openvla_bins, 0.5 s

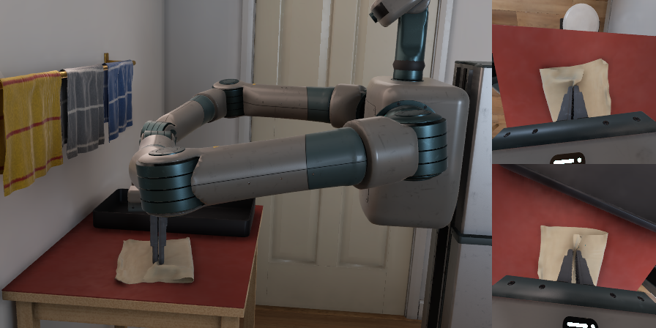R -219 184 1390, -4 97 23, 99 0 13, 8. L -201 214 1265, -3 97 23, -99 0 -13, 2. Base. Camera 539, 3 -97 -23

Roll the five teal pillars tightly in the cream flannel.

125 132 129 128 126 127 24 124 132 129 127 128 129 33 128 128 128
